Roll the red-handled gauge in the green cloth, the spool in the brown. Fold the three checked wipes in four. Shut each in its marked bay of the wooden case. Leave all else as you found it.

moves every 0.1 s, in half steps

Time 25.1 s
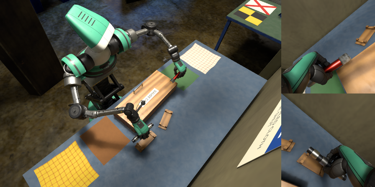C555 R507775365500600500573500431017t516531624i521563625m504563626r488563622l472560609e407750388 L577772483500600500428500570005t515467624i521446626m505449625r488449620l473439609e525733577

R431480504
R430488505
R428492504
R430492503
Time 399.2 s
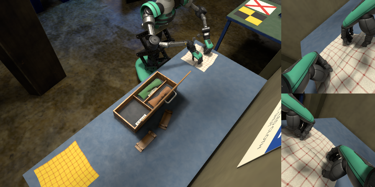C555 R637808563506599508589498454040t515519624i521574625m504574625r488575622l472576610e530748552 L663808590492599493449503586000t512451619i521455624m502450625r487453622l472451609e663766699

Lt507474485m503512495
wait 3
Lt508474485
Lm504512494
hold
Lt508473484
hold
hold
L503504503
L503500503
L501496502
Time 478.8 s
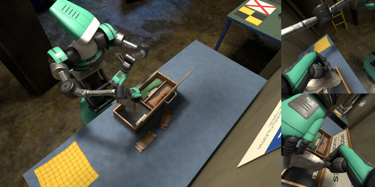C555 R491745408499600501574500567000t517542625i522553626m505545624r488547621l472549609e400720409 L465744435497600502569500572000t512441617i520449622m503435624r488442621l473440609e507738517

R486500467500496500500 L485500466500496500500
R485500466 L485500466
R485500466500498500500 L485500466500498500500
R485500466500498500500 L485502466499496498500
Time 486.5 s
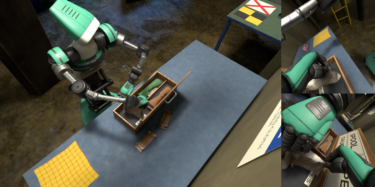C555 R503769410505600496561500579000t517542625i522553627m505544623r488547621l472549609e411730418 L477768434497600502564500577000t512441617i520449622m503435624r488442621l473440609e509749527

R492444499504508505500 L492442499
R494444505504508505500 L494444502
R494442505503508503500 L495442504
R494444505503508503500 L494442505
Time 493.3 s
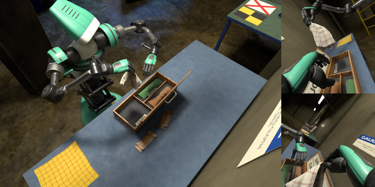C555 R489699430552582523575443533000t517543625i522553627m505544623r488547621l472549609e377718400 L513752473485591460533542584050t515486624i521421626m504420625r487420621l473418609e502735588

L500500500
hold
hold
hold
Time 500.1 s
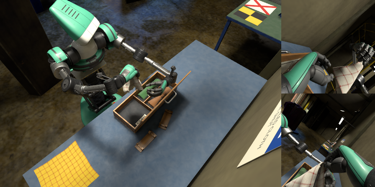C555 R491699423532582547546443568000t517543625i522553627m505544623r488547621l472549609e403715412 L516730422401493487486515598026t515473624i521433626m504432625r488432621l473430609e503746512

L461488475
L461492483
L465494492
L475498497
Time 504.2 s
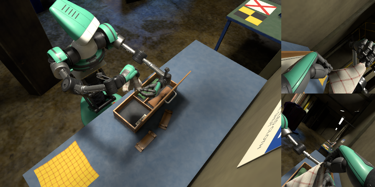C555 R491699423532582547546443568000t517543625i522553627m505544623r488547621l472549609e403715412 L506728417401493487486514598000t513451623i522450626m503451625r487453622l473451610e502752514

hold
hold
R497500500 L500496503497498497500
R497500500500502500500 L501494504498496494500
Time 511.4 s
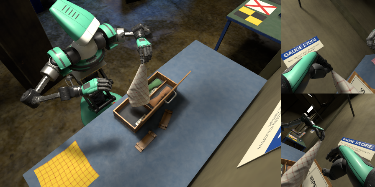C555 R454707403573564524561423519030t515524624i521569625m504570625r487570622l472572609e338735402 L506686438516571431483571569000t513449622i522450626m503449625r487453622l473451610e515723551

R468572498516512479500e415520541 L492480506
R478570502518512478500e429518539 L492480506
R487566506516512482500 L495484507
R494554505513510484500 L495484507
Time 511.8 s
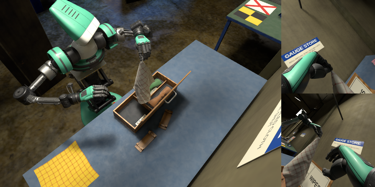C555 R451720404584550523550414505030t515524624i521569625m504570625r487570622l472572609e323739410 L505683439516571431483571569000t513449622i522450626m503449625r487453622l473451610e514721550

R495548507513508487500 L495488504
R494550505513508487500 L495488504
R491556505513510484500e496600539 L495486504
R491554505513512484500e501604548 L494486505
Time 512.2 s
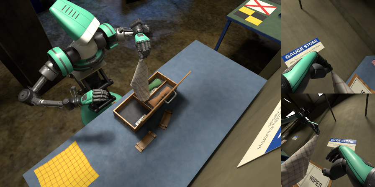C555 R450730405590538522540409494030t515524624i521569625m504570625r487570622l472572609e320753416 L504680440516571431483571569000t513449622i522450626m503449625r487453622l473451610e514720549

R493542503511510488500e504580543 L495490504
R495524504e504544527 L497494503
R498512501503500497500e502520512 L498498501
R500502500502500499500e501506502
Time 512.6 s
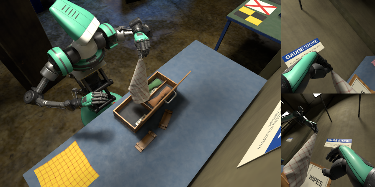C555 R449734406592533520536407489030t515524624i521569625m504570625r487570622l472572609e321765422 L503679440516571431483571569000t513449622i522450626m503449625r487453622l473451610e514719549

hold
hold
hold
hold
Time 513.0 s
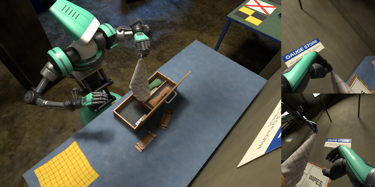C555 R449734406592534520536407489030t515524624i521569625m504570625r487570622l472572609e321765422 L503679440516571431483571569000t513449622i522450626m503449625r487453622l473451610e514719549

hold
hold
hold
hold
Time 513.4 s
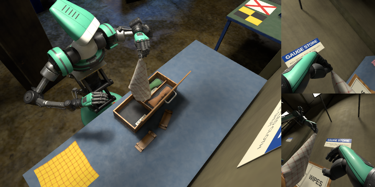C555 R449734406592534520536407489030t515524624i521569625m504570625r487570622l472572609e321765422 L503679440516571431483571569000t513449622i522450626m503449625r487453622l473451610e514719549

hold
hold
hold
hold
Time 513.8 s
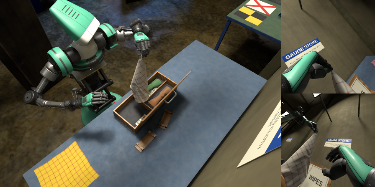C555 R449734406592534520536407489030t515524624i521569625m504570625r487570622l472572609e321765422 L503679440516571431483571569000t513449622i522450626m503449625r487453622l473451610e514719549

hold
hold
hold
hold
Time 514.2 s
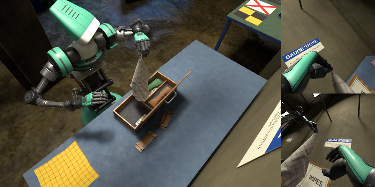C555 R449734406592534520536407489030t515524624i521569625m504570625r487570622l472572609e321765422 L503679440516571431483571569000t513449622i522450626m503449625r487453622l473451610e514719549

hold
hold
hold
hold
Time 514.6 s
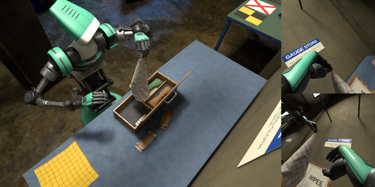C555 R449734406592534520536407489030t515524624i521569625m504570625r487570622l472572609e321765422 L503679440516571431483571569000t513449622i522450626m503449625r487453622l473451610e514719549

hold
hold
hold
hold
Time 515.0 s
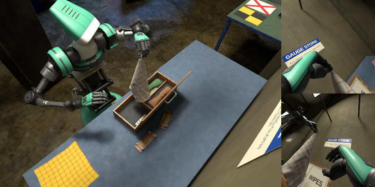C555 R449734406592534520536407489030t515524624i521569625m504570625r487570622l472572609e321765422 L503679440516571431483571569000t513449622i522450626m503449625r487453622l473451610e514719549

hold
hold
hold
hold
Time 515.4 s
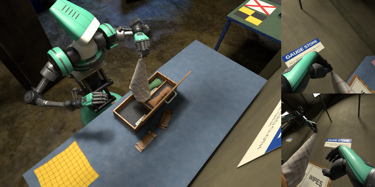C555 R449734406592534520536407489030t515524624i521569625m504570625r487570622l472572609e321765422 L503679440516571431483571569000t513449622i522450626m503449625r487453622l473451610e514719549

hold
hold
hold
hold
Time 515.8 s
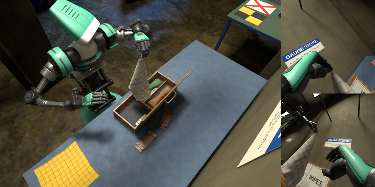C555 R449734406592534520536407489030t515524624i521569625m504570625r487570622l472572609e321765422 L503679440516571431483571569000t513449622i522450626m503449625r487453622l473451610e514719549

hold
hold
hold
hold
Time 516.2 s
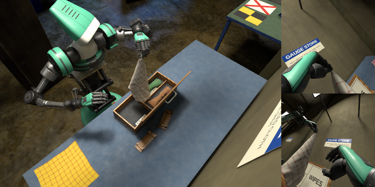C555 R449734406592534520536407489030t515524624i521569625m504570625r487570622l472572609e321765422 L503679440516571431483571569000t513449622i522450626m503449625r487453622l473451610e514719549

hold
hold
hold
hold
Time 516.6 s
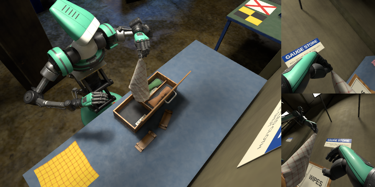C555 R449734406592534520536407489030t515524624i521569625m504570625r487570622l472572609e321765422 L503679440516571431483571569000t513449622i522450626m503449625r487453622l473451610e514719549

hold
hold
hold
hold
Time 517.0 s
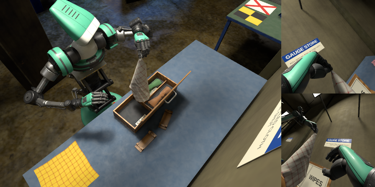C555 R449734406592534520536407489030t515524624i521569625m504570625r487570622l472572609e321765422 L503679440516571431483571569000t513449622i522450626m503449625r487453622l473451610e514719549

hold
hold
hold
hold
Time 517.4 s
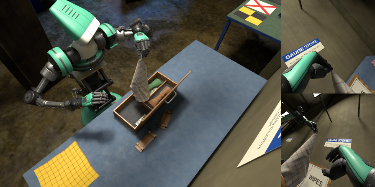C555 R449734406592534520536407489030t515524624i521569625m504570625r487570622l472572609e321765422 L503679440516571431483571569000t513449622i522450626m503449625r487453622l473451610e514719549

hold
hold
hold
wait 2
B500501494
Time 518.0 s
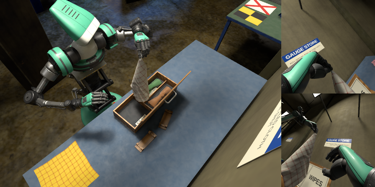C555 R449734406592534520536407489030t515524624i521569625m504570625r487570622l472572609e321765422 L503679440516571431483571569000t513449622i522450626m503449625r487453622l473451610e514719549

B500503483
B500506470
B499509458
L501500502 B499512446
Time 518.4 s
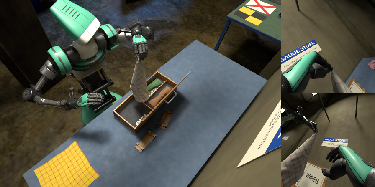C555 R442734403593534513535407486030t515524624i521569625m504570625r487570622l472572609e315765429 L498679433511571430489571570000t513449622i522450626m503449625r487453622l473451610e518719541

B500514436
B500516429
Lm502511494 B500517423
B500517420
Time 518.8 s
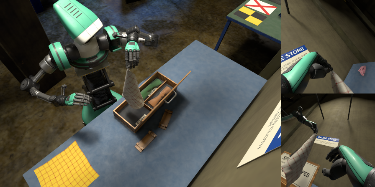C555 R423734400594534494532407479030t515524624i521569625m504570625r487570622l472572609e304765451 L485679419497571429503571571000t513449622i522451625m504449625r487453622l473451610e525719520

B500517419
B500517421
B500516424
B500515431
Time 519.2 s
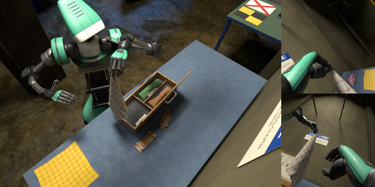C555 R401734401590534473526407473030t515524624i521569625m504570625r487570622l472572609e296765477 L465679406481571432518571568000t514448622i523451625m506447626r487453622l473451610e527719495

B499513440
B499511450
B500508462
B500505475
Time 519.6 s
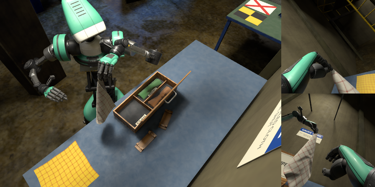C555 R387734405585534460522407469030t515524624i521569625m504570625r487570622l472572609e295765495 L451679399471571435528571565000t514448622i523451625m506447626r487453622l473451610e525719479

B500502488
hold
hold
hold
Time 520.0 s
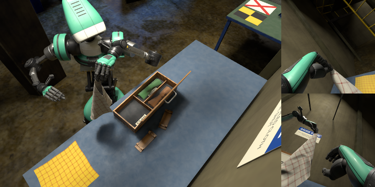C555 R385734405585534458521407469030t515524624i521569625m504570625r487570622l472572609e294765498 L449679398470571436530571564000t514448622i523451625m506447626r487453622l473451610e525719477

hold
hold
hold
hold
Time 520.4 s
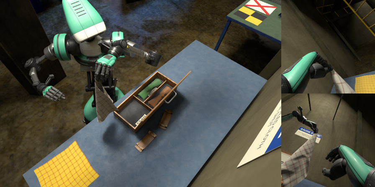C555 R385734405585534458521407469030t515524624i521569625m504570625r487570622l472572609e294765498 L449679398470571436530571564000t514448622i523451625m506447626r487453622l473451610e525719477

hold
hold
hold
hold
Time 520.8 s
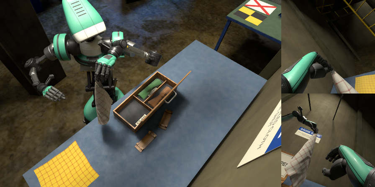C555 R385734405585534458521407469030t515524624i521569625m504570625r487570622l472572609e294765498 L449679398470571436530571564000t514448622i523451625m506447626r487453622l473451610e525719477

hold
hold
hold
hold
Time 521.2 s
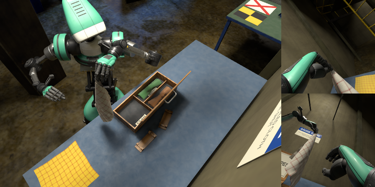C555 R385734405585534458521407469030t515524624i521569625m504570625r487570622l472572609e294765498 L449679398470571436530571564000t514448622i523451625m506447626r487453622l473451610e525719477

hold
hold
hold
hold
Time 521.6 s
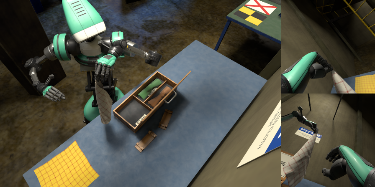C555 R385734405585534458521407469030t515524624i521569625m504570625r487570622l472572609e294765498 L449679398470571436530571564000t514448622i523451625m506447626r487453622l473451610e525719477

hold
hold
hold
hold
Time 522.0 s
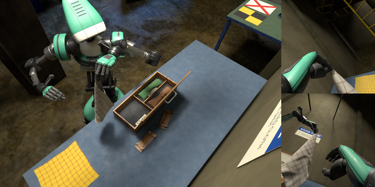C555 R385734405585534458521407469030t515524624i521569625m504570625r487570622l472572609e294765498 L449679398470571436530571564000t514448622i523451625m506447626r487453622l473451610e525719477

hold
hold
hold
hold
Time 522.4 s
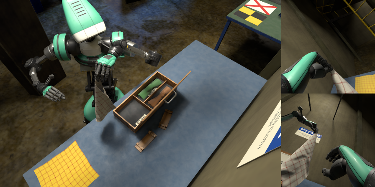C555 R385734405585534458521407469030t515524624i521569625m504570625r487570622l472572609e294765498 L449679398470571436530571564000t514448622i523451625m506447626r487453622l473451610e525719477

hold
hold
hold
hold
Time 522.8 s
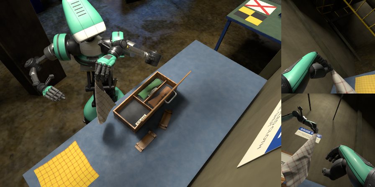C555 R385734405585534458521407469030t515524624i521569625m504570625r487570622l472572609e294765498 L449679398470571436530571564000t514448622i523451625m506447626r487453622l473451610e525719477

hold
hold
hold
hold
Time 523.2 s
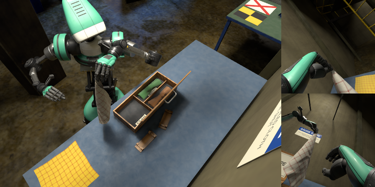C555 R385734405585534458521407469030t515524624i521569625m504570625r487570622l472572609e294765498 L449679398470571436530571564000t514448622i523451625m506447626r487453622l473451610e525719477

hold
hold
hold
hold
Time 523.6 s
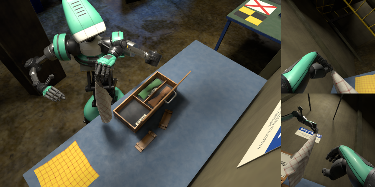C555 R385734405585534458521407469030t515524624i521569625m504570625r487570622l472572609e294765498 L449679398470571436530571564000t514448622i523451625m506447626r487453622l473451610e525719477

hold
hold
hold
hold
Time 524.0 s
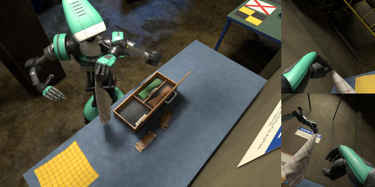C555 R385734405585534458521407469030t515524624i521569625m504570625r487570622l472572609e294765498 L449679398470571436530571564000t514448622i523451625m506447626r487453622l473451610e525719477

hold
hold
hold
hold
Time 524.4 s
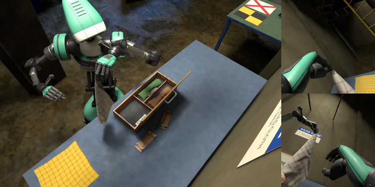C555 R385734405585534458521407469030t515524624i521569625m504570625r487570622l472572609e294765498 L449679398470571436530571564000t514448622i523451625m506447626r487453622l473451610e525719477

hold
hold
hold
hold
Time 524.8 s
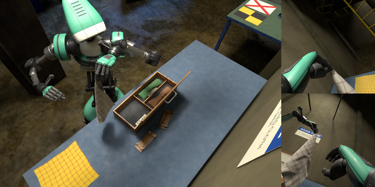C555 R385734405585534458521407469030t515524624i521569625m504570625r487570622l472572609e294765498 L449679398470571436530571564000t514448622i523451625m506447626r487453622l473451610e525719477

hold
hold
hold
hold
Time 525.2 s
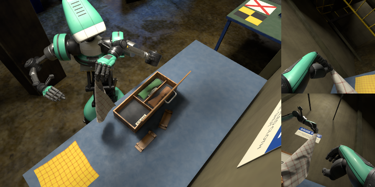C555 R385734405585534458521407469030t515524624i521569625m504570625r487570622l472572609e294765498 L449679398470571436530571564000t514448622i523451625m506447626r487453622l473451610e525719477

hold
hold
hold
hold
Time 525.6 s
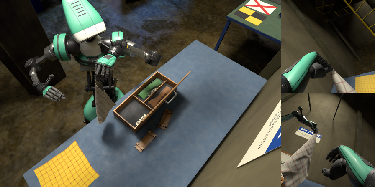C555 R385734405585534458521407469030t515524624i521569625m504570625r487570622l472572609e294765498 L449679398470571436530571564000t514448622i523451625m506447626r487453622l473451610e525719477

hold
hold
hold
hold
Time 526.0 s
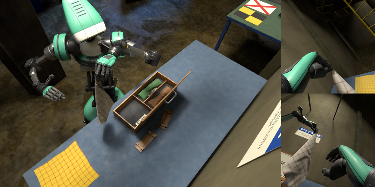C555 R385734405585534458521407469030t515524624i521569625m504570625r487570622l472572609e294765498 L449679398470571436530571564000t514448622i523451625m506447626r487453622l473451610e525719477

hold
hold
hold
hold
